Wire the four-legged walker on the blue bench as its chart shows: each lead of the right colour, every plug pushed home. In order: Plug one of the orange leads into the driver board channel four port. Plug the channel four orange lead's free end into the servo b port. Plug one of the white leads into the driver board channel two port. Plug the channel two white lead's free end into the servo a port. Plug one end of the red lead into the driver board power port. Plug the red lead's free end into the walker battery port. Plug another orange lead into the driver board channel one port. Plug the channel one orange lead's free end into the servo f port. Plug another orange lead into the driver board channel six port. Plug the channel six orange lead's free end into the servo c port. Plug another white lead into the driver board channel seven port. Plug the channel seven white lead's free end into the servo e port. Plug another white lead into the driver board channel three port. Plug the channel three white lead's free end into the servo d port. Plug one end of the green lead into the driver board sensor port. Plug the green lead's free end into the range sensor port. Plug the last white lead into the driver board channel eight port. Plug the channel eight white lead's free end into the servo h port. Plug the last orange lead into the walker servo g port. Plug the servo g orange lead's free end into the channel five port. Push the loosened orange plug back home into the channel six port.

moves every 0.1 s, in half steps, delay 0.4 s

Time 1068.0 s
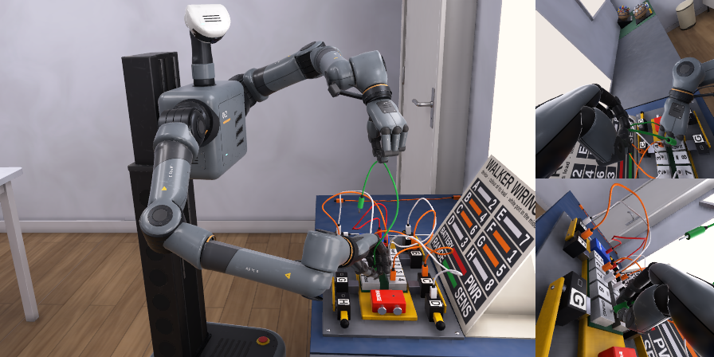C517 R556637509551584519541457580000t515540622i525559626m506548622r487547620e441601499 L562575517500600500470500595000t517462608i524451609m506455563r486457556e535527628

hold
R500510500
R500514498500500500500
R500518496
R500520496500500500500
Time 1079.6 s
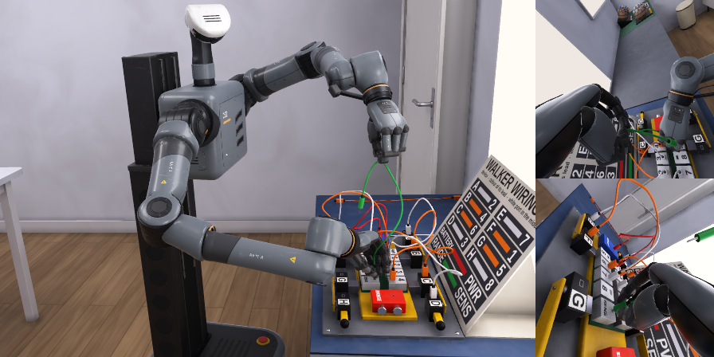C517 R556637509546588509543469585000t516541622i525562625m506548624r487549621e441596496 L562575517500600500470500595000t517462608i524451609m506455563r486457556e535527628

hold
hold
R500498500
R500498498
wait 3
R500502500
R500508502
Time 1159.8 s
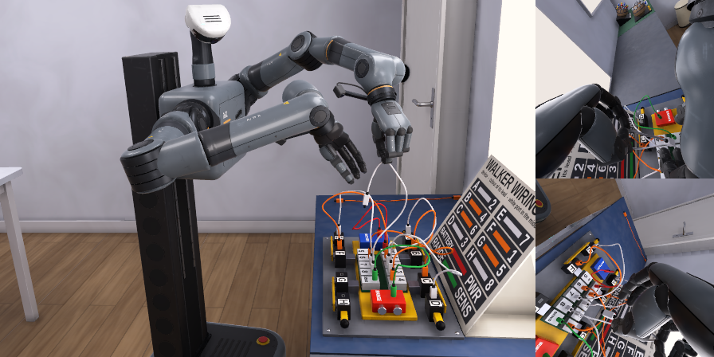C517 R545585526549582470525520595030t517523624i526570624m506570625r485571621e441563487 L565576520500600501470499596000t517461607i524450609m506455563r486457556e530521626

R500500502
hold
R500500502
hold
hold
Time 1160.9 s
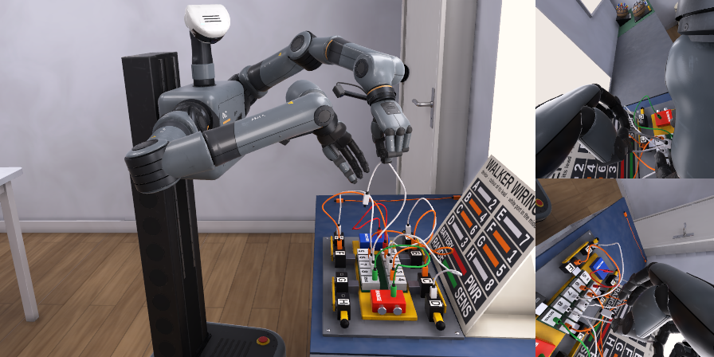C517 R547587526549582472524519595031t517523624i526570624m506570625r485571621e443564486 L565576520500600500471500596000t517461607i524450609m506455563r486457556e530521626

R508516496
hold
hold
R500498500
Rt500503500i500498500m500497500r500496500
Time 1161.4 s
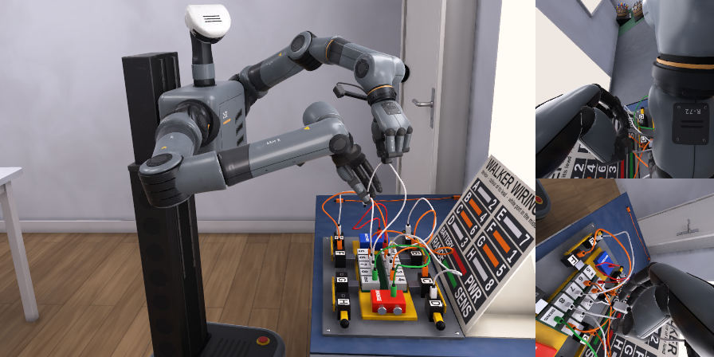C517 R554597523548584474523517596031t517523624i526570624m506570625r485571621e448571487 L565576520500600501471499596000t517461607i524450609m506455563r486457556e530521626

R500498500500496502500t500505500i500496500m500495500r501494500
R500496502502492504500t500505500m500495500r501494500
R498496502t500505500i500496500m500495500r501494500
R500498500500498500500t500504500i500496500m500495500r501494500
R500498500t500504500i500496500m500495500r501494500
Rt500504500i500496500m500495500r501494499
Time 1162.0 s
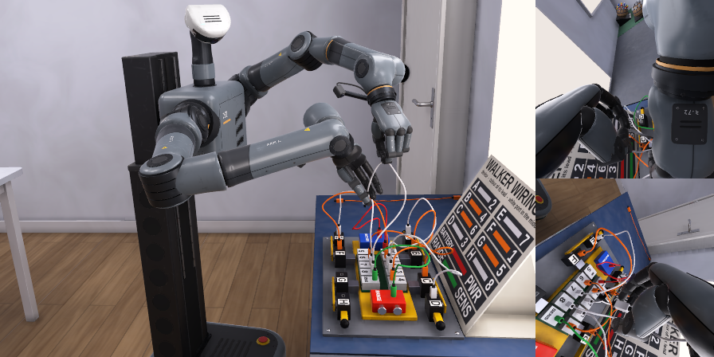C517 R554598523548584474521517596027t517525624i525568624m506568625r486567621e448571487 L565576520500600501471499596000t517461607i524450609m506455563r486457556e530521626

Rt500504500i500496500m500495500r501494499
Rt500504500i500496500m500495500r501494500
Rt500505500i500496500m500495500
Rt499500500i500501500m500494500r500497500
Rt501506498i500497499m500498499r500499500
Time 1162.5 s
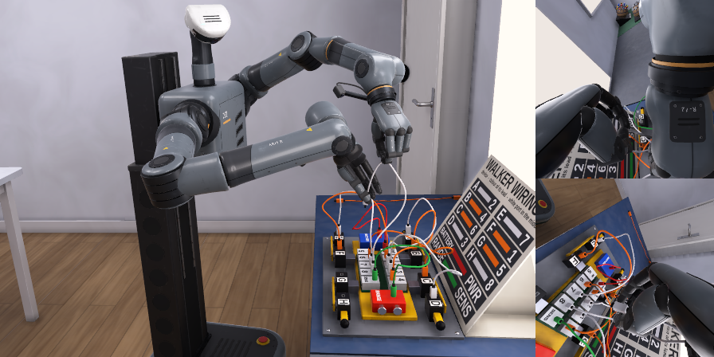C517 R554597523548584476519517597013t517531624i525562624m506560625r486558621e449572487 L565576520500600501471499596000t517461607i524450609m506455563r486457556e530521626

Rt502518493i499490496m500497497
Rt504529487i499483493m500495496
Rt504529486i498481492m500494496
Rt506526488i498480492m500494497
Rt507524489i498479491
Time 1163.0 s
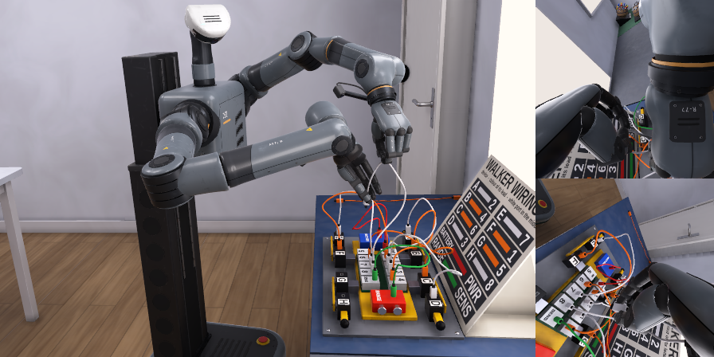C517 R554597523548584476519517597006t516534624i525560625m506553625r487552621e449572487 L565576520500600501471499596000t517461607i524450609m506455563r486457556e530521626

hold
hold
hold
hold
hold
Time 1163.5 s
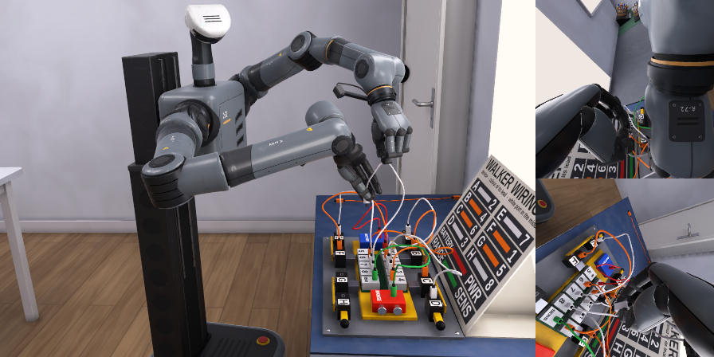C517 R554597523548584476519517597000t515541621i525560625m506552623r487552621e449572487 L565576520500600501471499596000t517461608i524450609m506455563r486457556e530521626

hold
hold
hold
Rt508524489i498478490m500495498
hold
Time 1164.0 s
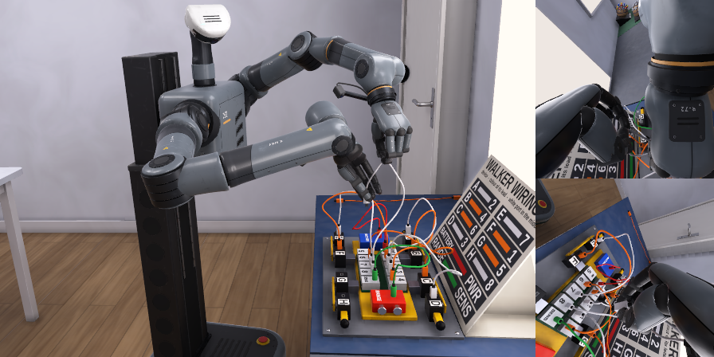C517 R554597523548584476519517597000t515541621i525560625m506552623r487552621e449572487 L565576520500600501471499596000t517461608i524450609m506455563r486457556e530521626

hold
hold
hold
hold
hold
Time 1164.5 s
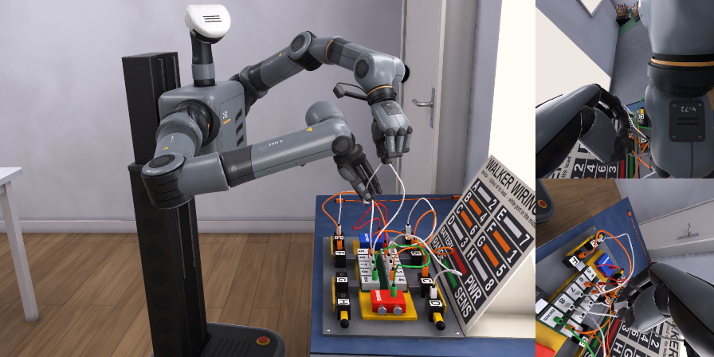C517 R554597523548584476519517597000t515540622i525560625m506552623r487552621e449572487 L565576520500600501471499596000t517461608i524451609m506455563r486457556e530521626

hold
hold
Rt509524489i498477490m500496498
hold
hold
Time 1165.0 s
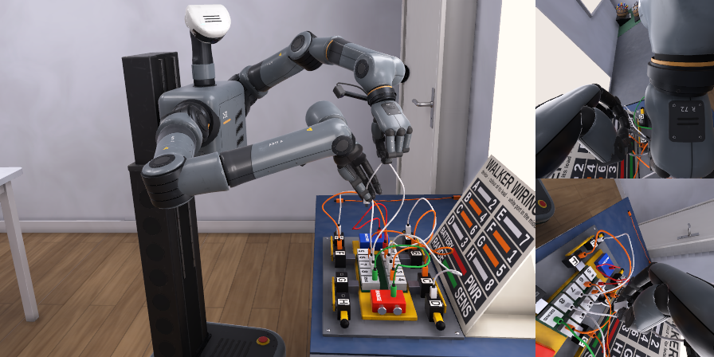C517 R554597523548584476519517597000t515540622i525560625m506552623r487552621e449572487 L565576520500600501471499596000t517461608i524451609m506455563r486457556e530521626

hold
hold
hold
hold
hold
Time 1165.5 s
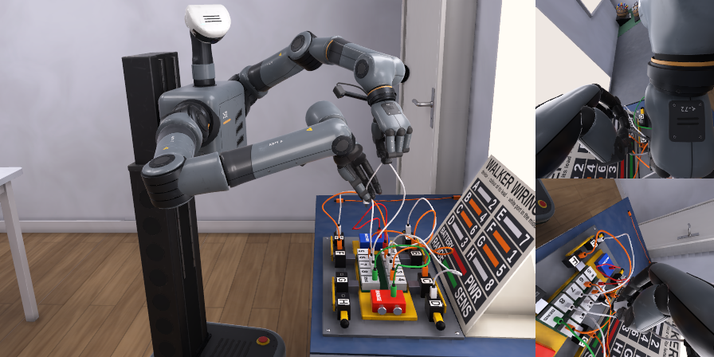C517 R554597523548584476519517597000t517540622i525561625m506551623r487552621e449572487 L565576520500600501471499596000t517461608i524451609m506455563r486457556e530521626

hold
Rt507524489i498476489m500498499
hold
hold
hold
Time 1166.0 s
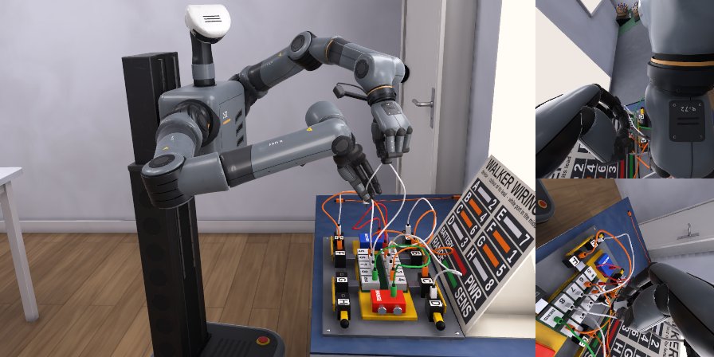C517 R554597523548584476519517597000t517540622i525561625m506550623r487552621e449572487 L565576520500600501471499596000t517461608i524451609m506455563r486457556e530521626

hold
hold
hold
Lt502488494
hold
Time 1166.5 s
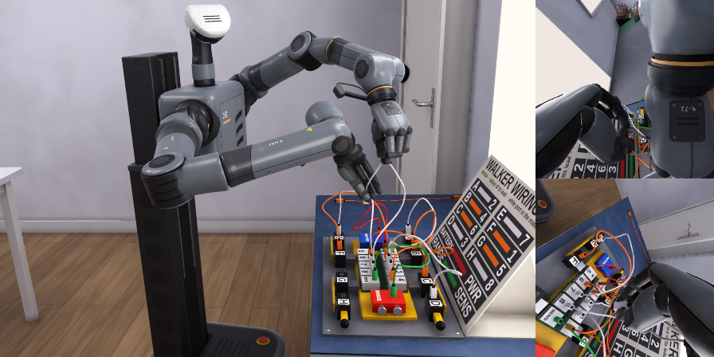C517 R554597523548584476519517597000t517540622i525561625m506551623r487552621e449572487 L565576520500600501471499596000t517461608i524451609m506455563r486457556e530521626

hold
hold
Li499511492
hold
hold
hold
Rt507523489i498475488m500499499
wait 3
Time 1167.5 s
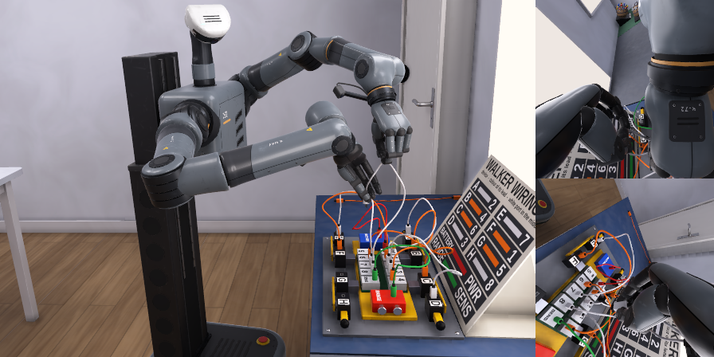C517 R554597523548584476519517597000t517540622i525561625m506551623r487552621e449572487 L565576520500600501471499596000t517461608i524451609m506455563r486457556e530521626

hold
hold
hold
hold
hold
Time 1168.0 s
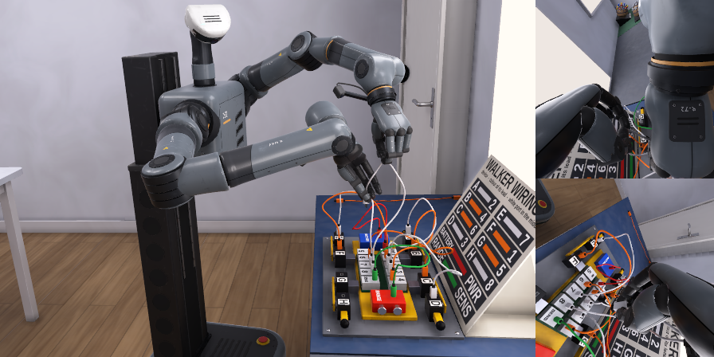C517 R554597523548584476519517597000t517540622i525561625m506551623r487552621e449572487 L565576520500600501471499596000t517461608i524451609m506455563r486457556e530521626

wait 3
Rt506523490m500499500 Lt502493496i500505495m500500503r500501502
Lt501502498i501495498m500500506r500501505
Lt500508499i501488499m500501510r500502509
Lt500510500i501487500r500501508
Lt500507501i501491501m500500505
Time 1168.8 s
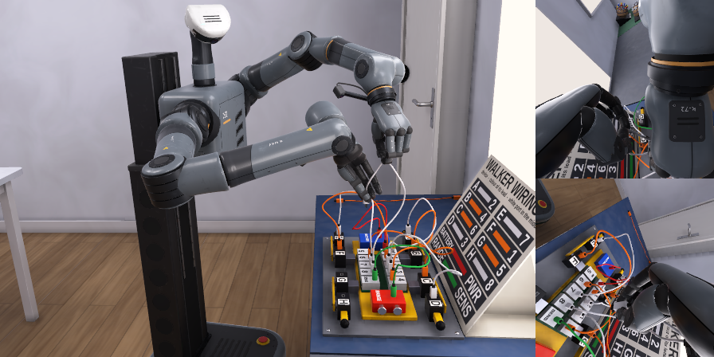C517 R554597523548584476519517597000t517540622i525560625m506551623r487552621e449572487 L565576520500600501471499596000t517461608i524450609m506455563r486457556e530521626

Li500497501m500500502r500500502
hold
Lm500500501
hold
hold
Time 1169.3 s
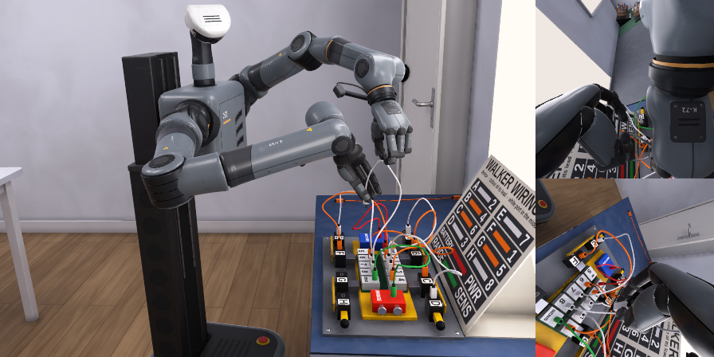C517 R554597523548584476519517597000t517540622i525560625m506551623r487552621e449572487 L565576520500600500471500596007t517470607i525437608m506456574r487459566e530521626

hold
R498500498 L500500506
R487504482508504498500 L503498526500502500500
R475510465516508497500 L508494552500504500500
R462516449522512497500t507523490i498474487m500500499 L511490576500506500500
R456522440526514495500 L513488590500508500500
R455534434526514495500 L516486597500508502500
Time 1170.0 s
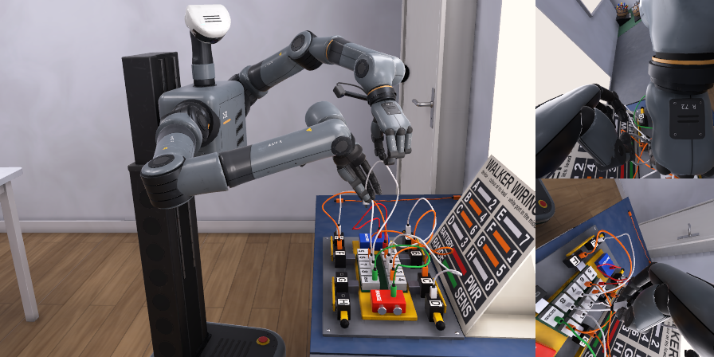C517 R553597523548584477519516597000t517540622i525560625m506551623r487552621e449572487 L565576521500600501471499596007t517470607i525437609m506456575r487460566e530520626

R457548432526514497500 L516486601500508502500
R463560433526514497500 L518488603500508500500
R468566437524512497500 L518490603502508502500
R472572445520510497500m500500501 L518490605502508502500
R478576453516510497500 L518490605502508502500
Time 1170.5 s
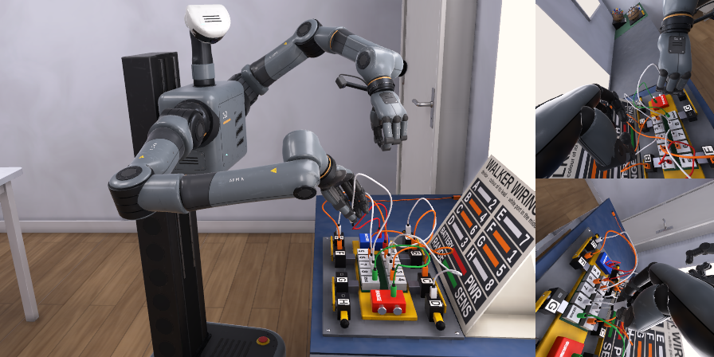C517 R543604507550586491531493595000t517540622i525560625m506551623r487552621e431578490 L569573544500600500477500597007t517470607i525437609m506456575r487460566e535513646

R489574468510506500500 L516492605502510502500
R497566484504502500500e507534516 L516494605502510500500
R500552492 L518498605502508500500
R500538496 L518500607500508502500
R502520498 L518502605500508502500
